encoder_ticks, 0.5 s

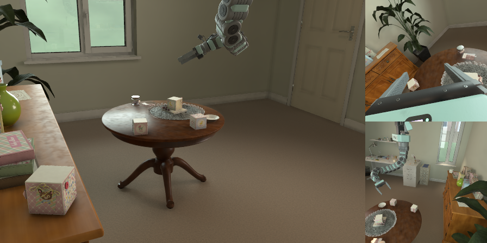R joints 42 11 25 15 -79 31 -61, 533 -404 906, 80 34 -50, 22 -94 -28, 110. Torso joints 366. Base. Camera -234 1564 1233, 34 -88 -33, -93 -36 3
2523,2171,2331,2217,1149,2403,1352,110,366,0,0,2048

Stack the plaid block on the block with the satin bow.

2525,2172,2335,2221,1156,2404,1371,110,342,0,0,2048
